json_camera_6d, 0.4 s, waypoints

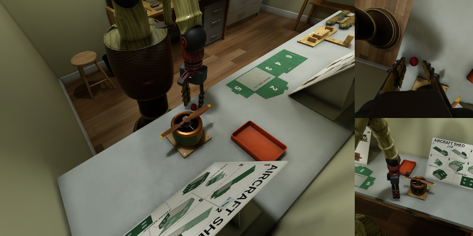R 71 -69 736, 8 64 76, 86 34 -38, 50. Base. Camera 567, -7 -64 -77
{"arm": {"position": [0.071, -0.069, 0.736], "rotation": [0.502, -0.685, 0.528, 0.861, 0.342, -0.376], "gripper": 0.050}, "base": [0.000, 0.000, 0.000]}

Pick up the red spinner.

{"arm": {"position": [0.072, -0.057, 0.751], "rotation": [0.502, -0.685, 0.528, 0.861, 0.339, -0.379], "gripper": 0.050}, "base": [0.000, 0.000, 0.000]}
